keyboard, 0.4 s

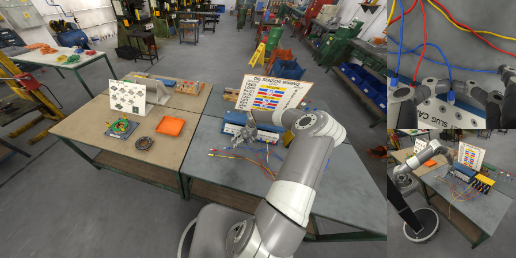R 407 817 598, 12 99 3, -99 12 -6, 1, tips 0 -14 158, 30 100 174, 0 10 160, -30 100 174. Base. Camera 889, 0 74 67, 100 0 0

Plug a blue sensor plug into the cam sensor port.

> d23 r2 s3 e14 l2 x1 index 0 7 -5 ring 0 8 -4
